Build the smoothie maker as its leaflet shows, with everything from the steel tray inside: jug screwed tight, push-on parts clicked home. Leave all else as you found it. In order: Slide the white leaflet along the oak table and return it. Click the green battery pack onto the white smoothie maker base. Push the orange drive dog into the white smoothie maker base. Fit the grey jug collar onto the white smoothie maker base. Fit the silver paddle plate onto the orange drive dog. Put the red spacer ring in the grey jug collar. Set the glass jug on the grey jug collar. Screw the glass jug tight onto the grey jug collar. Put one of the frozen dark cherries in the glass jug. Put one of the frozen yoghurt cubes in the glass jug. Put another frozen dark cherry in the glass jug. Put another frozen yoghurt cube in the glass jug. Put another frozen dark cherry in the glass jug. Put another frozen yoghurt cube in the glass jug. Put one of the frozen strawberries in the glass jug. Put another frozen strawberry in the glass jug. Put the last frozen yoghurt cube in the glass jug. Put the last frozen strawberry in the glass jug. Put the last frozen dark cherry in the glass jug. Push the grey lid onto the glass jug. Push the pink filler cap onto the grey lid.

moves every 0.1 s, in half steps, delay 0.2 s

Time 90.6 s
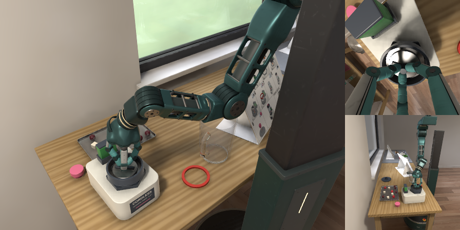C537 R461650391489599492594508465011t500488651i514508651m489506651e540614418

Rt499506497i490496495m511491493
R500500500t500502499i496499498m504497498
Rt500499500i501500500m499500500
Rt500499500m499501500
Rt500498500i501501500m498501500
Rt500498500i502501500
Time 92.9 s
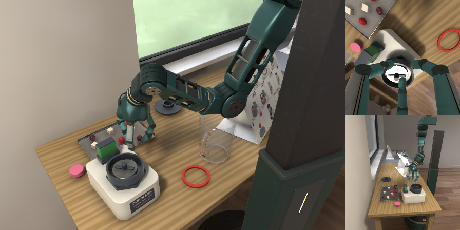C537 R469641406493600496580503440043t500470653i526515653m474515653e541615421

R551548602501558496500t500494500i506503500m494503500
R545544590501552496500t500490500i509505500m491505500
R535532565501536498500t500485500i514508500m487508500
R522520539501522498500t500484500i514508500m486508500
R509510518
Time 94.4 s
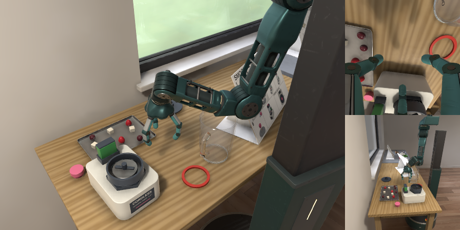C537 R488656427498600498534499406091t500446653i546527653m453527653e556620425

B436497548
B436497547
B439497545
B446498539
B455498532
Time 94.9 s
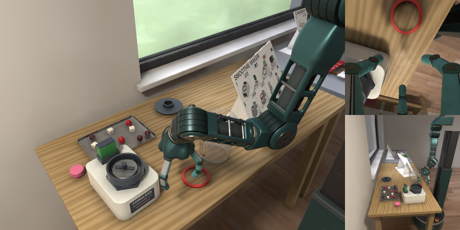C537 R502655381498600498549500413091t500446653i546527653m453527653e568620392

B467499524
B480499514
R496500509498500499500
hold
R495502506
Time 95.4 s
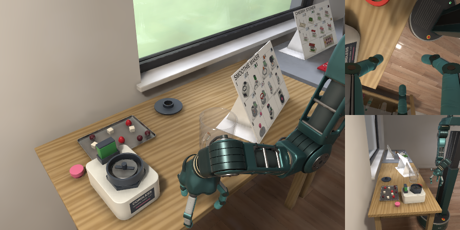C537 R514655357498600499557500418091t500446653i546527653m453527653e580620372

hold
hold
hold
hold
hold
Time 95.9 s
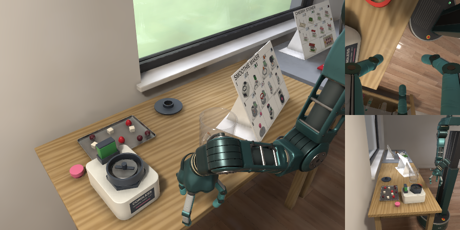C537 R513655358498600498557499418091t500446653i546527653m453527653e580620372

hold
hold
R501506508500504500500
R503516520501512498500t500497500i503502500m497502500
R507532540501522498500t500496500i504502500
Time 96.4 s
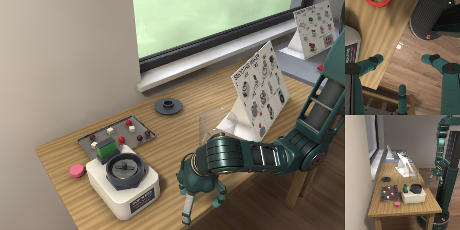C537 R513655358498600498557499418091t500446653i546527653m453527653e580620372

R507546560501532498500t500497500i503502500
R509558579501542498500t500494500i506503500m494503500
R510564587501546498500t500491500i508505500m492505500
R512562581503544500500
R510552567503538500500
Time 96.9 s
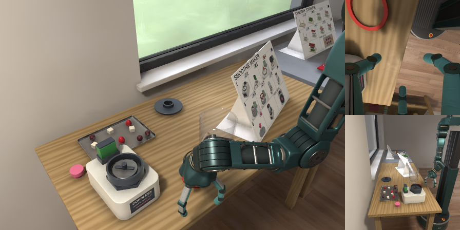C537 R515667373500600499532499405103t500440653i552530653m449530653e582621375

R506536549503526500500m498501499
R505522531502516501500
R502510514502508501500
hold
hold
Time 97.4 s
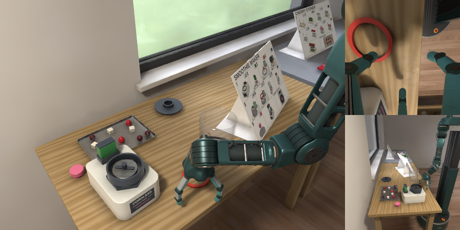C537 R517677386500600500508500400116t500434653i557533653m443533653e584621379

hold
hold
R500510500
R500520503500500497500
R500528503
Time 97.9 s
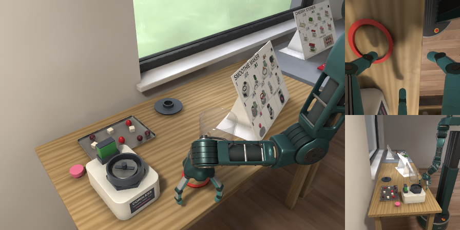C537 R517677386499600500507500400116t500434653i557533653m443533652e584621379

R498526499500500500500
R498518493
R495506486
R489500472
R485500456
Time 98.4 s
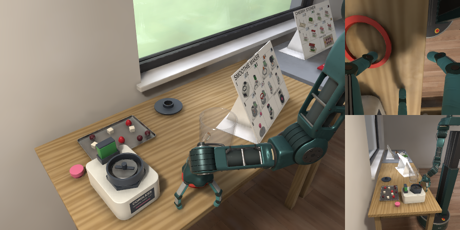C537 R516683386500600500507500400116t500434653i557533653m443533652e583621378

R481500446
R479500444
R485500456
R490498473
R497486490
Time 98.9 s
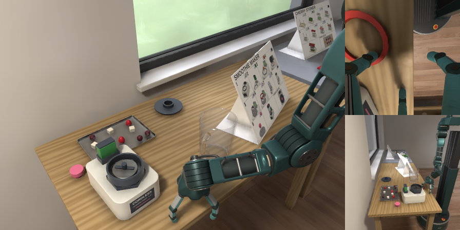C537 R512683374500600501507501400116t500434653i557533653m443533652e577620375

R502474501
R502460514
R501452526500502500500
R500464547500506500500
R501488568501508498500
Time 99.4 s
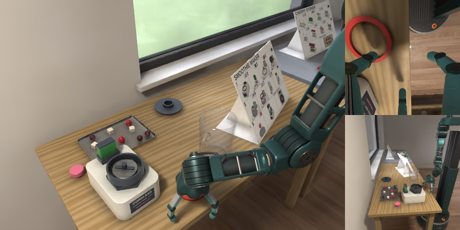C537 R511677373500600500507500400116t500434653i557533653m443533652e576619374

R505510584501510498500
R505520584502510501500
R508518563500510503500
R506512539
R502506517500504500500
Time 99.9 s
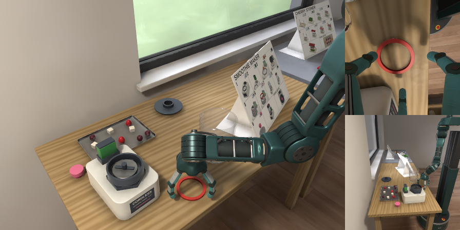C537 R512676392500600500499500400116t500434653i557533653m443533652e577620379

hold
hold
hold
hold
R500512503
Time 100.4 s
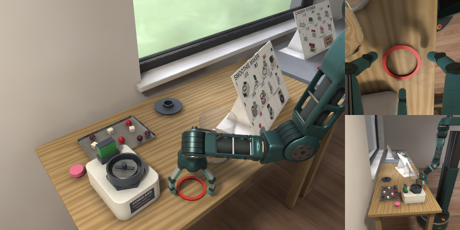C537 R513677395500600500496500400116t500434653i557533653m443533652e578620380

R499524504502498501500
R499524504
R499518502t500504500i498499500m503498501
R500514500t500510500i494496500m508495501
R500510500t500513500i490494500m511494500
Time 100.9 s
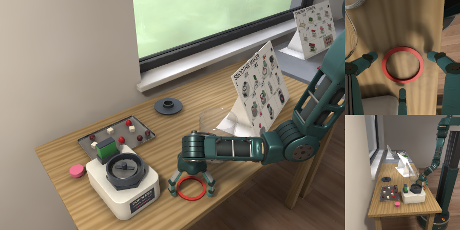C537 R513681396500600501497501400116t500434653i557533653m443533652e578620380

R502506501t500509500i490494500m510494500
Rt500505500i490494500m508495500
Rt500499500i496498500m500500499
Rt500495500m504498500
Rt500499500i492496500m508495499
hold
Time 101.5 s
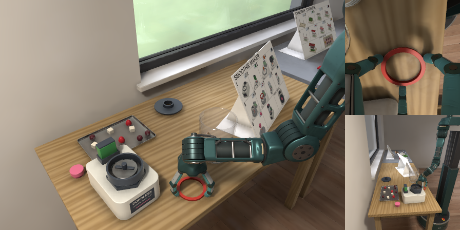C537 R513683396500600500497500400095t500445653i550529652m453527653e578620380

R500502500t500505500i489493500m510494500
Rt500506500
hold
R500502500500500500500m508495499
hold
R500496500
R500484500
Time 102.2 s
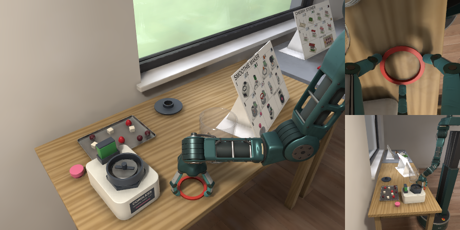C537 R513683396500600500497500400093t500443653i549528652m456525653e578620380

R498466499
R496450495503500500500
R486432485506498502500
R474418475508494503500
R456408472504488501500
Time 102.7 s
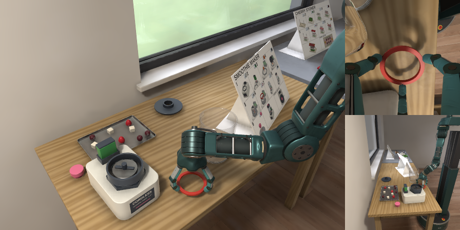C537 R512675395500600502497502400093t500443653i548528653m456525653e578620380

R441402479500480500500
R424404488499474502500
R412412494496468502500
R400430498496464502500
R392450502497462500500
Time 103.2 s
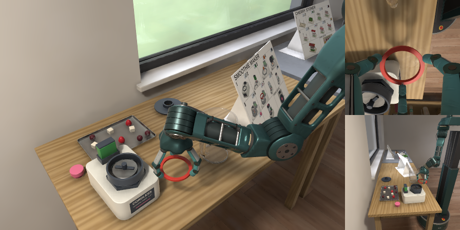C537 R497650390497600503513504401093t500443653i548528653m456525653e566616377

R386476502498460499500
R388498504498460499500
R410514503498468499500i491493499m508494499
R435520504500476497500i491493499m508494499
R462518501500484500500i491493499m508494499
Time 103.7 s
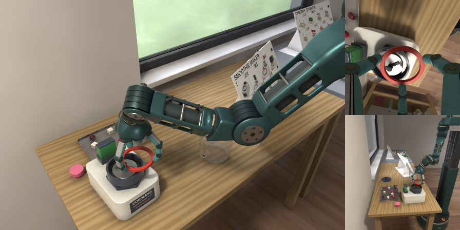C537 R469642390498600500547501412093t500443653i548528653m456525653e544603378

R480512500500490500500i491493500m508494499
R493508500i491493500m508494499
R497504500i491493500m508494499
R499502502500500503500i491493499m508494499
Ri491493499m508494499
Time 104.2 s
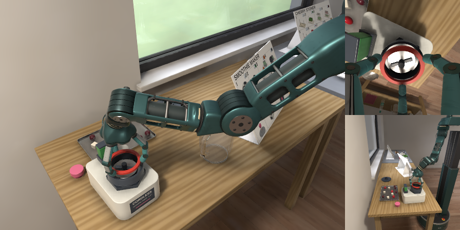C537 R461645390500600500556500417093t500443653i548528653m456525653e536596378

Ri491493499m508494499
Ri491493499m508494499
R500506500500500497500i491493499m508494499
R498514499i491493500m508494499
R498512499501500498500i491493500m508494499
R500508500i491493500m508494499
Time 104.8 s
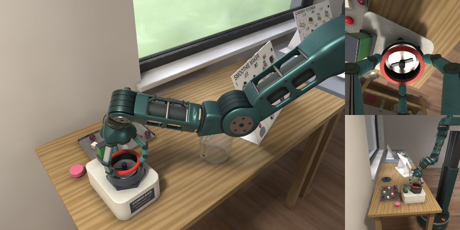C537 R461646391500600500556500417093t500443653i548528652m456525653e537596378

R500506500i491492499m508494499
R500508500i491492499m508494499
R500506500i491492499m507494499
Ri492493499m507494499
Ri492492499m507494499
